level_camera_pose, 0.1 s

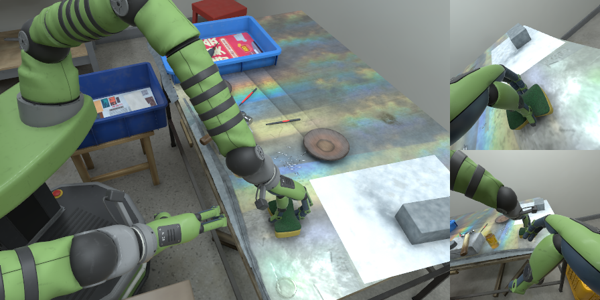R -78 609 390, 5 73 69, 100 -8 1, 96, tips 16 -13 144, 23 98 144, 6 100 144. L 153 741 469, 1 100 0, -99 1 -14, 43, tips 15 -12 146, 23 -70 145, 6 -71 145. Camera 1462, 0 72 69, 100 0 0
R480652348505573569600492501096t500500500i500500500m500500500 L538685367501600500401501486043t500500500i500500500m500500500

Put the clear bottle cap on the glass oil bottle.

R480659355502560580598485509098t500498499i500499500m500498500 L533680370500600500402500481028t500496500i500504499m500503499
